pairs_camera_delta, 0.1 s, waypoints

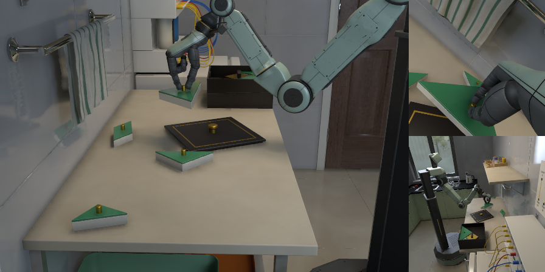R -66 -160 1455, 0 94 33, -100 3 -9, 1, tips 19 41 149, 22 67 151, 8 54 76, -13 52 67. Base. Camera 1332, 0 -94 -34

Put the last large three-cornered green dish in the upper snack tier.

position x=+15 y=-20 z=+53 rotation rx=+0.8 ry=+10.8 rz=+3.9 grip=-1 thumb thumb_x=+1 thumb_y=+10 thumb_z=-3 index index_x=+1 index_y=-10 index_z=-4 middle middle_x=+0 middle_y=-1 middle_z=+1 ring ring_x=+0 ring_y=-1 ring_z=+0 | base forward=+0 left=+0 turn_left=+0.0
